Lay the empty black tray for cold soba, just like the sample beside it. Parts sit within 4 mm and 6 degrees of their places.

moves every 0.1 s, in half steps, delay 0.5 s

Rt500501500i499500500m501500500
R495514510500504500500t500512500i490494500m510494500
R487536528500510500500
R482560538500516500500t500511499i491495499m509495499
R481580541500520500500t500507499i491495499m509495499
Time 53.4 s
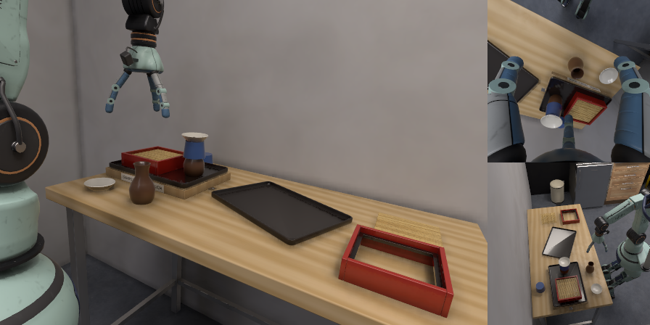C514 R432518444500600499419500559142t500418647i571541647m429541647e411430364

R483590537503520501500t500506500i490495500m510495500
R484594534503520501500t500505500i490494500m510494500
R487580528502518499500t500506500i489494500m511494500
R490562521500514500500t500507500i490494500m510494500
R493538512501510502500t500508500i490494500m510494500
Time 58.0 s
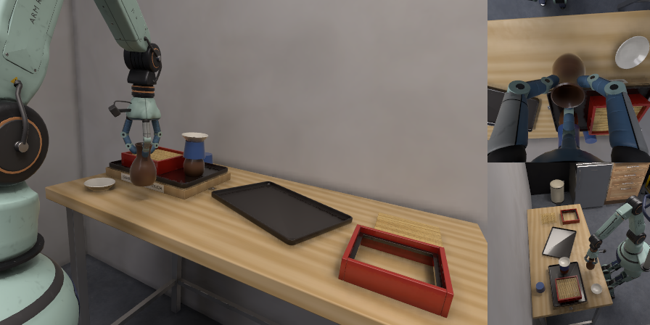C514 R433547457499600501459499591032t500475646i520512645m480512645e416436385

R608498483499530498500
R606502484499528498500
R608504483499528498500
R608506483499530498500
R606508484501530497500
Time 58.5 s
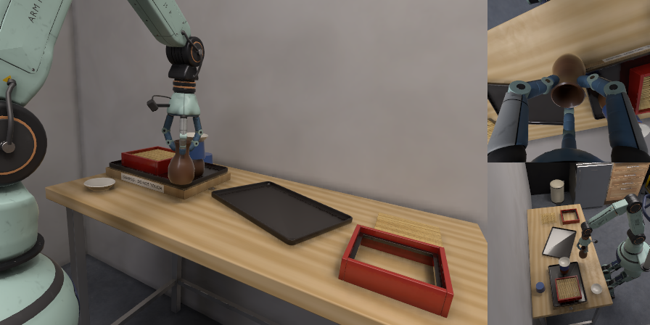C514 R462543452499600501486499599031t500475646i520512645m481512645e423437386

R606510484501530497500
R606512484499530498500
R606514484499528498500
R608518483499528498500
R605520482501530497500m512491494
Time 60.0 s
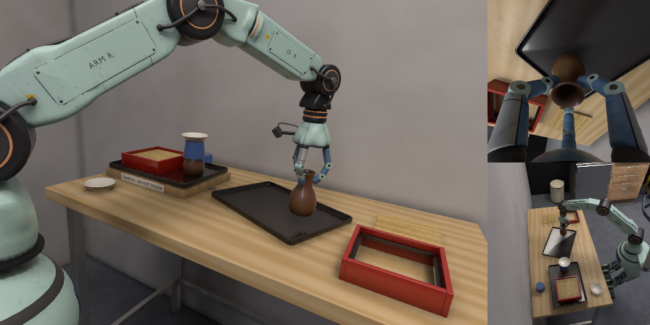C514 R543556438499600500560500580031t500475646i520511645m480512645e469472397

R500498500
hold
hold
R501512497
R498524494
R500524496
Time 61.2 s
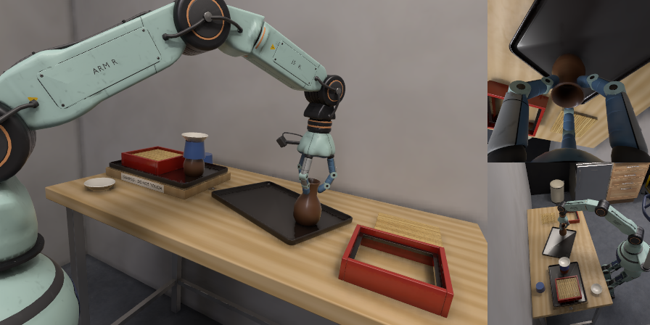C514 R544562437500600500561500580031t500475646i520511645m480512645e470474397

R500502500t500499500i501500500m499500500
Rt500497500i503502500m497502500
Rt500495500i504502500m496502500
Rt500490500i509505500m491505500
Rt500493500i508505501m492504501
Ri506503501
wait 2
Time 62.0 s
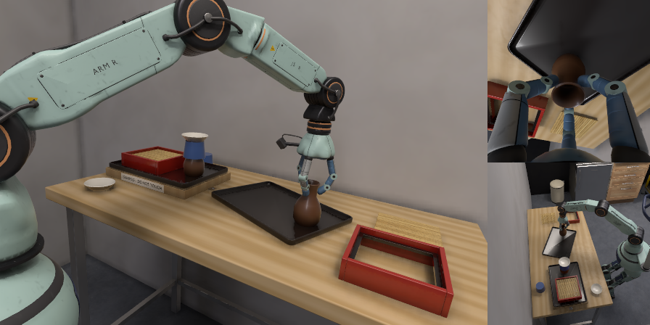C514 R544562437500600500560500580036t500473646i522513646m478513645e471474397

R500466500
R503436493t500503500i495497499m505497499
R513428465500498500500t500502500i498499500m501499500
R524440434500496500500t500504499i494497498m506497498
R535466413500496500500t500500501i501501501m499501501
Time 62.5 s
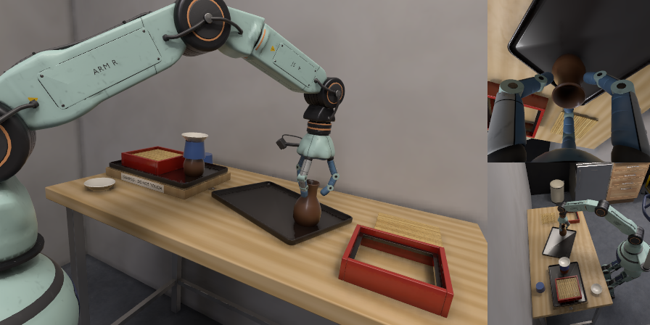C514 R544562437500600500560500580054t500465646i530517646m470517646e471474397

R537492402500494500500
R539512399500494500500t500499501
R540522400500494500500
R540528403m499500500
R540534403497496499500
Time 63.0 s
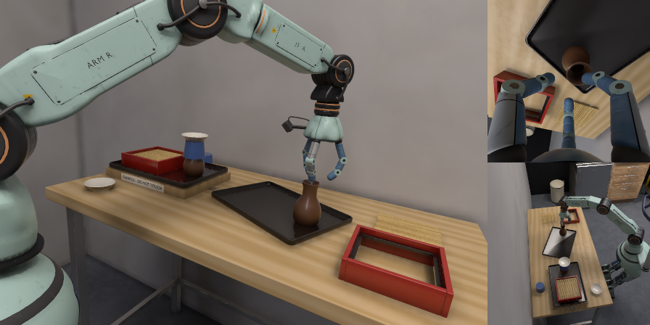C514 R548547427500600500559499581046t500468646i527515646m474515645e470468390

R538538404499494498500
R536540405499494498500
R536542408500494500500
R533542415500494500500
R529536427
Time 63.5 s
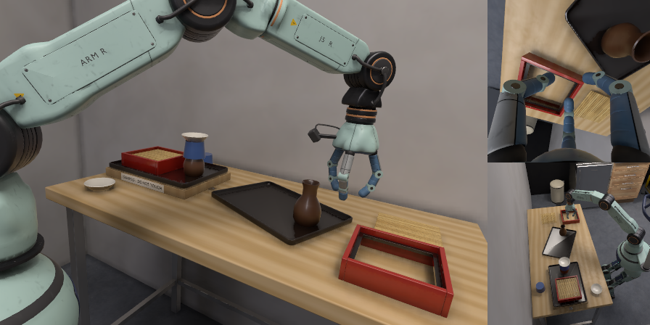C514 R558552400500600501555499583050t500467647i529517647m472517647e477470379

R520526447499498498500
R510514472
hold
hold
hold
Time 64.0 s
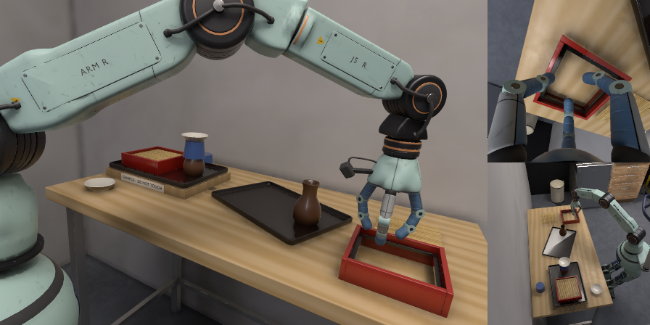C514 R568563375500600501550499586050t500467647i529517647m471517647e484478368

hold
R498522501498500501500
R497546499
R497556499
R499554498t500507500i494497500m505497500
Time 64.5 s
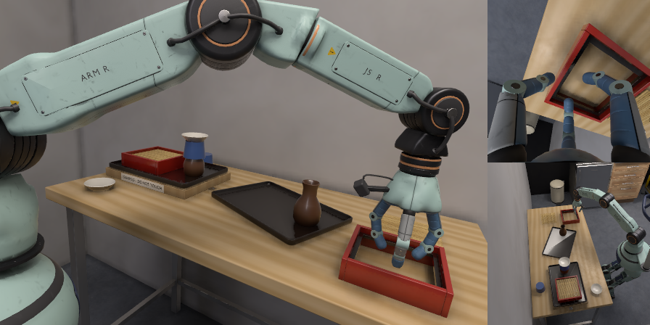C514 R570566370500600501550499587050t500467647i529517647m471517647e485480367

R500550500t500513500i489494500m511494500
R500542500t500513500i489493500
R500524500t500513500i488493500m511494500
Rt500502499i498498499m502499499
Rt500505496i493496495m506496496
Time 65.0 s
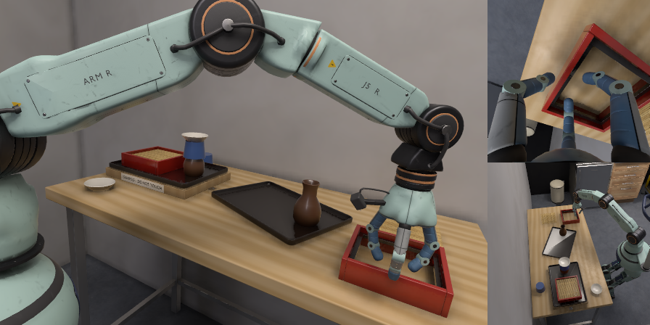C514 R569575370500600500550500587050t500467647i529517647m471517647e487484367

Rt500510493i487492490m513492491
Rt500515492i483490488m517489489
R500500500i486491491m514491491
Rt500514494i489491493m511491493
Ri492492495m508492495
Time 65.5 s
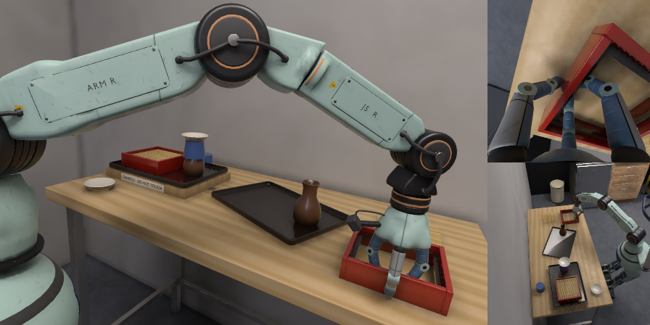C514 R569582370500600500550500587023t500480647i516510647m483510647e489487367

hold
hold
hold
Rt500513494i491492494m509492494
R500496500
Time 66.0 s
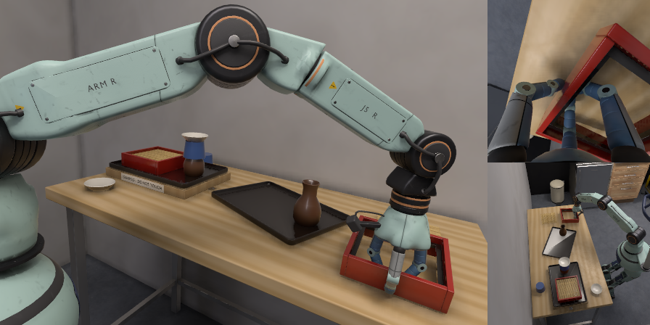C514 R569583370500600499550501587006t500485644i506507640m493507640e489487367

hold
hold
hold
R495466508
R488432515500502500500
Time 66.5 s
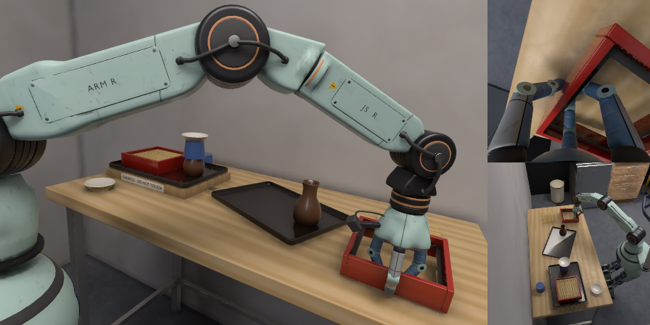C514 R569583370500600499550501587006t500485644i506507641m493507641e489487367

R479410526500506500500
R472404537500508500500
R464406547499508503500
R459414555499508503500
R453424564501508502500
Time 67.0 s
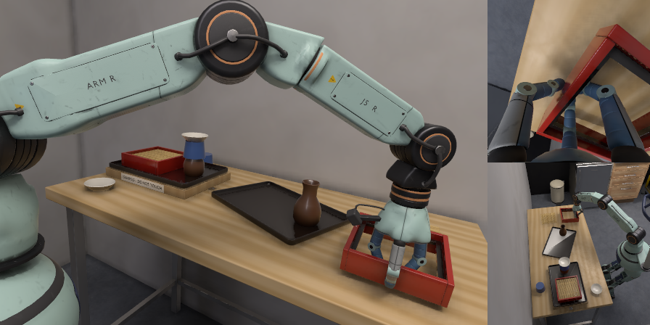C514 R568575371500600499550501586006t500485644i505507641m493507641e487482368

R448432567501508502500
R442440576499508503500
R439452579499508503500
R437462583501508502500
R435470584500508500500
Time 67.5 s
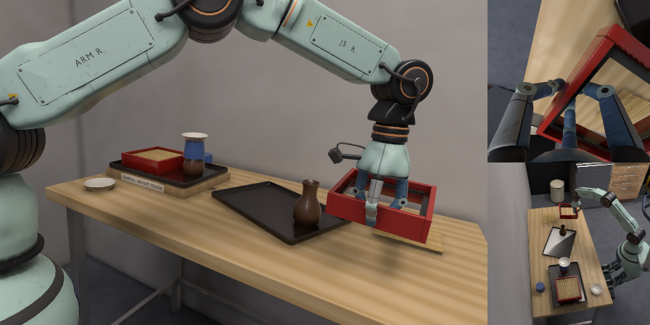C514 R558552385499600498557502582006t500485644i505507641m493507641e476467374

R435480584498508501500
R435486587499508503500
R433494588501508502500
R432502587501508502500
R434510585501508502500
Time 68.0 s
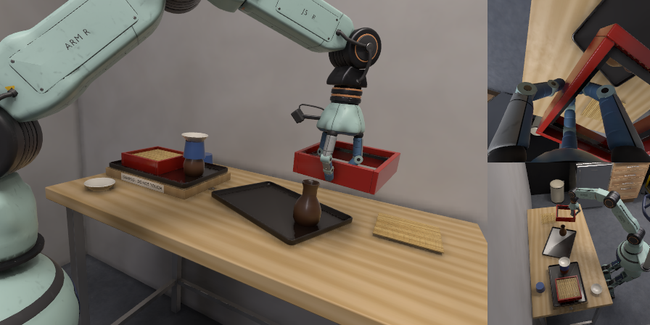C514 R542540406497600497563504578006t500485644i505507641m493507641e463456382

R435518584501508502500
R438524585501508502500
R439530582500508500500
R439540579500508500500
R440548577501508502500
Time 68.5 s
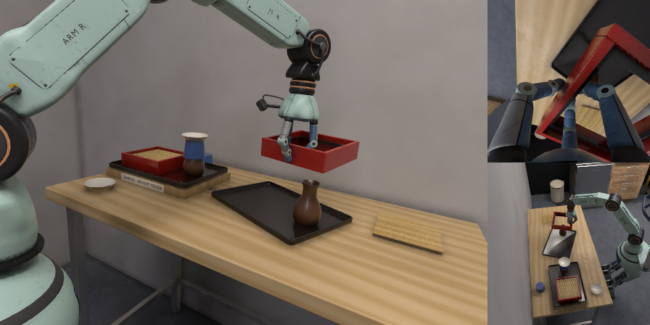C514 R524539430496600496569506572006t500485644i505507641m493507641e454453391

R445556573501508502500
R447564570500508500500
R453574564500508500500
R461576551501508502500
R472570537
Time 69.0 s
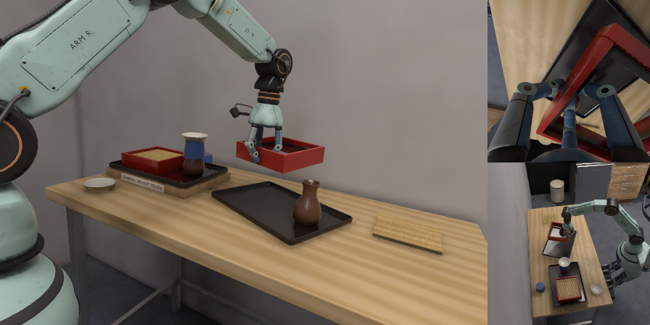C514 R507549453494600494574508567006t500485644i505507641m493507641e450456401

R482554524502504499500
R490528511
hold
hold
hold
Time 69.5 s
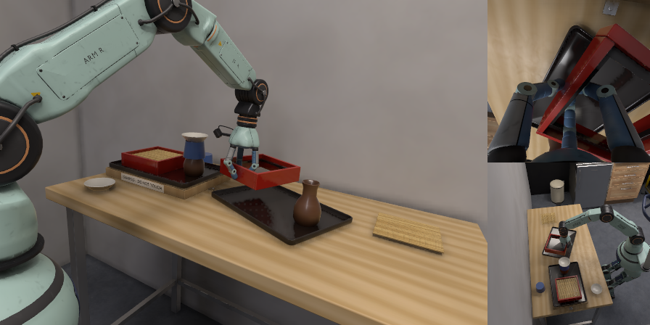C514 R495569468492599493578510561006t500485644i505507641m494507641e450466413

hold
hold
hold
R512508482
R528516465
R534522457499500498500
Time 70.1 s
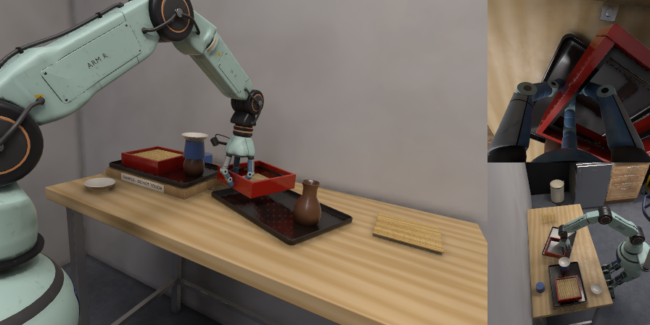C514 R494573470492600494579510561006t500485644i505507641m494507641e450468414

R531524459497500499500
R519528474
R508528490
R502522499
R500514500
R500506500
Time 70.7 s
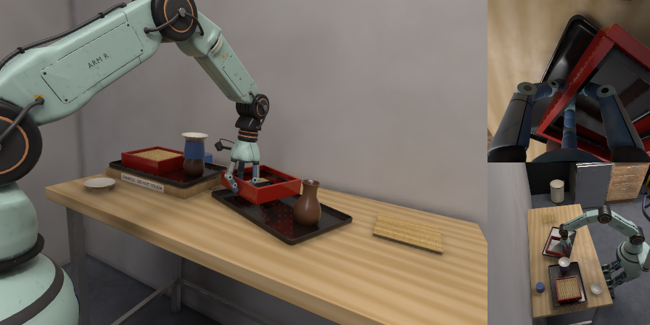C514 R499577462492599493579510561006t500485644i505507641m494507641e454469412

hold
hold
R500502500500500500500t500506497i496496497m504496497
Rt500501500i499500500m501500500
Rt500498500i502501500m498501500
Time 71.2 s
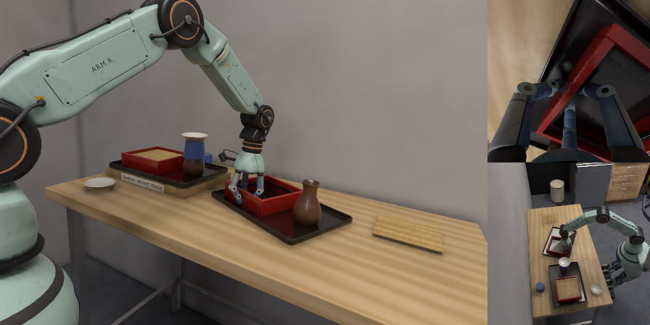C514 R501583460492599492579511560006t500485644i505507641m494507641e456471413

Rt500496500i503502500m497502500
Rt500488501i513506502m488506502
Rt500484501i518508504m484507503
Rt500488501i517507504m484506504
Rt500494501i511504503m489504503
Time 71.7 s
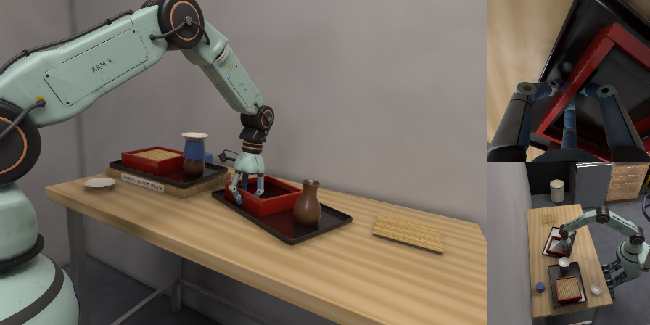C514 R501583460492599492579511560008t500484645i506508642m493508642e456471413

Ri506502502
Ri506502502m496502502
Rm496502501
Ri506502502m496502501
Ri506502502m495502501
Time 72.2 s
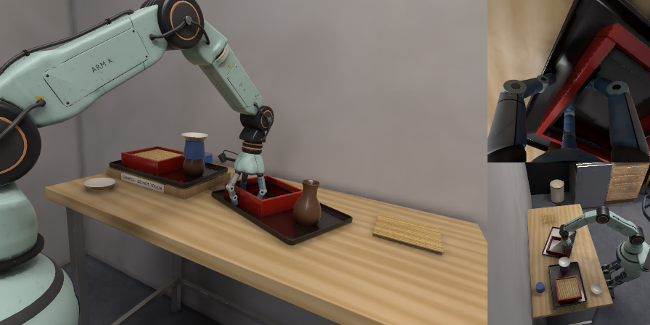C514 R501583460492599492579511560042t500468646i523515645m476515645e456471413

hold
Ri506502502
R502500503t500499500i507503502m496501501
R510494508
R513478509m499500500
R508456505i500500499m502500499
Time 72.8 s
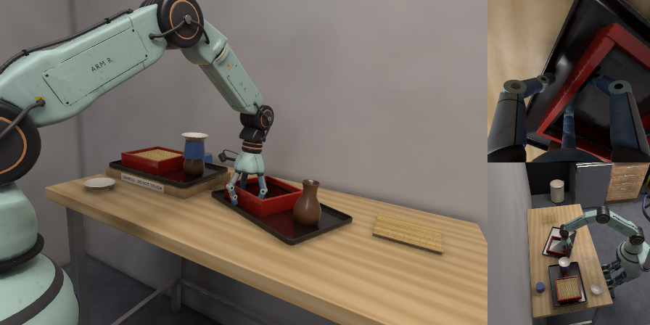C514 R501582460492599493579510560048t500468647i527515646m472516646e456471413

R499438484504498500500t500488500i507505499m492506499
R492430455509498499500t500485500i509506499m489507500
R501434431513500499500
R520442416518500498500
R540452415518498498500
R557458418518498498500
